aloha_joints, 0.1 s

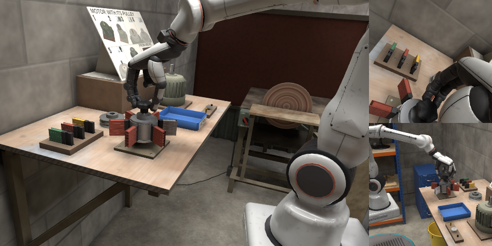R joints 29 -14 119 -7 45 -20, 504 -212 940, 0 0 -100, 91 -41 0, 37, tips 21 37 176, 34 97 178, 8 94 178, -14 58 83, -30 58 76. Torso joints 323. Base. Camera 298 549 1185, 10 -93 -35, -99 -14 8
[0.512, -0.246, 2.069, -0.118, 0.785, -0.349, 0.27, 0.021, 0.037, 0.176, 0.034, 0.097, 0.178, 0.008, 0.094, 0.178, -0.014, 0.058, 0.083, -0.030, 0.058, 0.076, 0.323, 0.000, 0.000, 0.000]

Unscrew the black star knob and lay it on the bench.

[0.586, -0.221, 2.040, 0.117, 0.856, -0.781, 0.17, 0.024, 0.065, 0.168, 0.032, 0.079, 0.174, 0.009, 0.080, 0.172, -0.015, 0.059, 0.081, -0.030, 0.059, 0.074, 0.324, 0.000, 0.000, 0.000]
